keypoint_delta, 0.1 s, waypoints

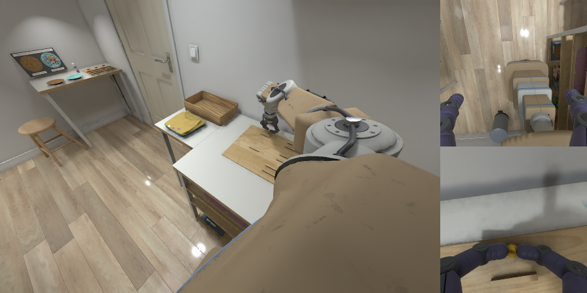R 300 564 692, 25 94 23, 67 0 -74, 8, tips 0 -14 129, 0 11 130. L -372 173 40, 0 100 0, 64 0 77, 126, tips 0 75 146, 0 -74 147. Base. Head -50 45. Camera 583, 0 71 70, 100 0 0

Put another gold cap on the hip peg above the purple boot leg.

R531470440504500494492500506t500506497i500490495 L500500500500500499500501500 B501500500 E501500
